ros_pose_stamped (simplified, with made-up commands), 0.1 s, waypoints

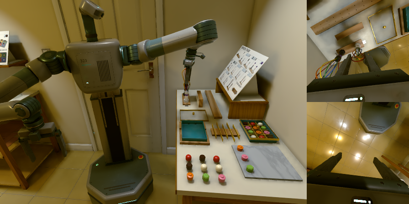R 465 -236 78, 0 0 -100, 0 100 0, 128. L 1 608 183, -5 -8 -100, 84 -55 0, 52. Base. Camera 1152 160 635, -88 14 -45, 18 98 -6
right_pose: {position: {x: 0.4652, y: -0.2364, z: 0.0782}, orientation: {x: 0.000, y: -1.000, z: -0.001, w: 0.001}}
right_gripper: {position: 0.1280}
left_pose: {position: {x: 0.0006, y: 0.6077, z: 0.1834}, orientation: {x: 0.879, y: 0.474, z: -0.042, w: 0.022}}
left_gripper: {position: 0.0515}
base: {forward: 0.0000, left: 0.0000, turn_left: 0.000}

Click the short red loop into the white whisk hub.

right_pose: {position: {x: 0.4651, y: -0.2361, z: 0.0782}, orientation: {x: 0.000, y: -1.000, z: -0.002, w: 0.000}}
left_pose: {position: {x: 0.0005, y: 0.6080, z: 0.1725}, orientation: {x: 0.879, y: 0.474, z: -0.042, w: 0.022}}
left_gripper: {position: 0.0415}
base: {forward: -0.0004, left: -0.0005, turn_left: 0.000}
